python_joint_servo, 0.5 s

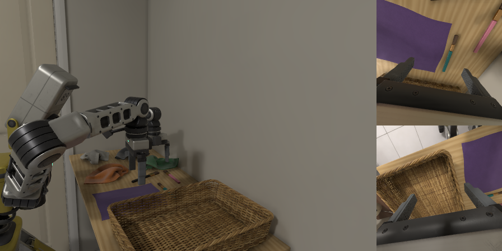R joints -15 131 40 101 -48 98 -146, 362 -292 215, 0 0 -100, 0 100 0, 110. L joints 113 5 -96 58 115 -92 -28, 512 -20 142, 2 -14 -99, 99 13 0, 110. Torso joints 277. Base. Camera 181 -1028 532, 43 88 -21, 90 -43 4
right.servo_j([-0.269, 2.282, 0.690, 1.768, -0.831, 1.702, -2.545])
right.gripper.move(0.110)
left.servo_j([1.974, 0.083, -1.669, 1.013, 2.014, -1.601, -0.492])
left.gripper.move(0.110)
torso.move(0.277)
base.move(0.000, 0.000, 0.000)

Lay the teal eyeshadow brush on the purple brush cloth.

right.servo_j([-0.269, 2.283, 0.691, 1.768, -0.831, 1.702, -2.544])
left.servo_j([1.897, 0.020, -1.685, 0.905, 1.971, -1.575, -0.558])
left.gripper.move(0.053)
